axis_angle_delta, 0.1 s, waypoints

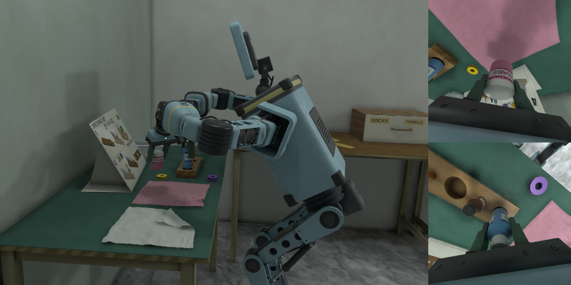R 445 109 879, 0 0 -100, -86 50 0, 40. L 478 343 919, 35 -20 -92, 50 86 0, 52. Base. Camera -195 1658 1316, 31 -93 -22, -95 -32 3

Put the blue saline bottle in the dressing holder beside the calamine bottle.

right position: -0.1 -0.1 -1.8; rotation: 0.35 -0.91 -0.21 0.2; gripper: 3.3
left position: 0.0 0.0 0.0; gripper: 4.3
base: 0.0 0.0 0.0
